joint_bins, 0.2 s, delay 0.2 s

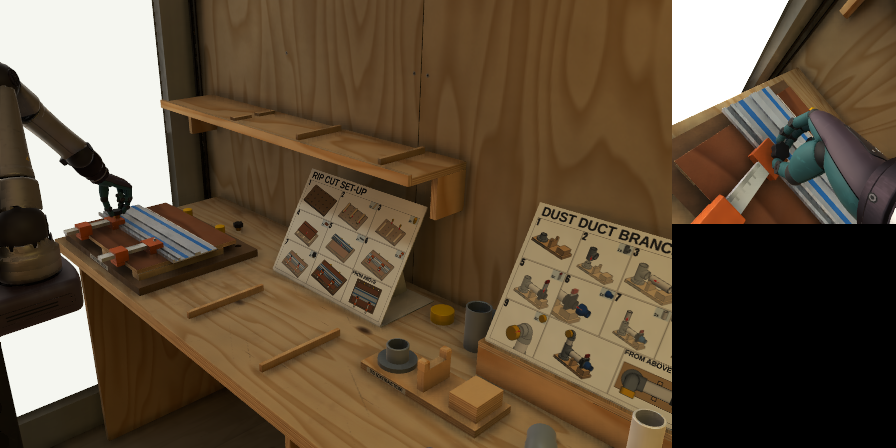R joints -74 36 -29 102 -18 15 53, 439 388 101, 0 0 -100, 96 29 0, 22, tips 15 28 124, 24 66 125, 6 65 125, -10 41 63, -21 40 58. Torso joints 647. Base. Camera -327 -1466 811, 62 69 -37, 75 -67 -1

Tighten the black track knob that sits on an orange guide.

112 137 112 120 135 146 153 19 128 128 128 128 128 128 128 128 128 128 128 126 128 129 127 128 128 128 128
